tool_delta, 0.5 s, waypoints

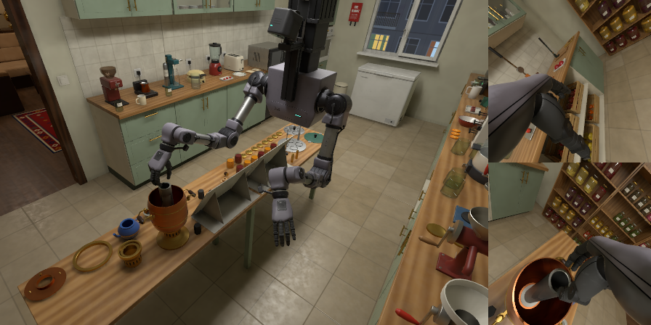R -336 735 940, -1 100 3, -52 2 -86, 42, tips 15 18 124, 23 75 125, 5 75 125, -11 40 65, -27 38 59. L 168 797 704, 17 97 -19, 12 17 98, 96, tips 15 12 123, 26 -105 124, 5 -106 125, -16 -106 122, -40 -102 103. Base. Camera 1117, 2 55 83, 100 -4 0

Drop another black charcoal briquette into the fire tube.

R487445490496503503510t500495500i500505500m500506500r500500500l500500500 L500500500500500500500 B500500500
